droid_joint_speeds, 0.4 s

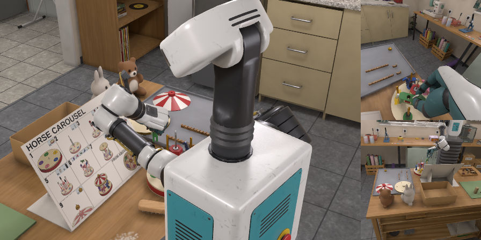R joints 41 1 63 -45 -107 127, 548 -382 1035, 34 -30 -89, -67 -75 0, 0, tips 16 35 124, 17 55 126, 6 45 63, -10 43 56, -22 42 51. Torso joints 455. Base. Camera -353 491 1860, 57 -62 -54, -74 -67 0

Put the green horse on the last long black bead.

[0.00, -0.06, -0.22, -0.11, 0.04, 0.26, 1.00, 0.000, 0.000, 0.000, 0.000, 0.000, 0.000, 0.000, 0.000, 0.000, 0.000, 0.000, 0.000, 0.000, 0.000, 0.000, 0.000, 0.000, 0.000, 0.000]
